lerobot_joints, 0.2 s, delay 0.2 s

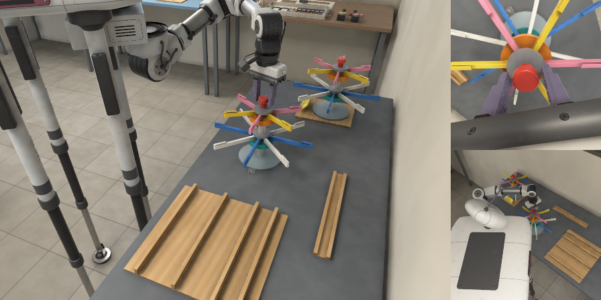R joints -35 109 76 124 66 90 55, 558 -193 1027, 0 0 -100, -55 83 0, 43. Torso joints 627. Base. Camera 206 -1047 1538, 20 77 -61, 97 -26 -1
{"j1.pos": -35.4, "j2.pos": 109.2, "j3.pos": 75.7, "j4.pos": 124.4, "j5.pos": 66.2, "j6.pos": 90.4, "j7.pos": 55.0, "grip.pos": 39, "t1.pos": 627.1, "forward.pos": 0.0, "left.pos": 0.0, "turn_left.pos": 0.0}

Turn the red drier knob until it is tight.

{"j1.pos": -35.5, "j2.pos": 109.7, "j3.pos": 75.9, "j4.pos": 124.3, "j5.pos": 65.9, "j6.pos": 90.1, "j7.pos": 2.3, "grip.pos": 39, "t1.pos": 626.8, "forward.pos": 0.0, "left.pos": 0.1, "turn_left.pos": 0.0}
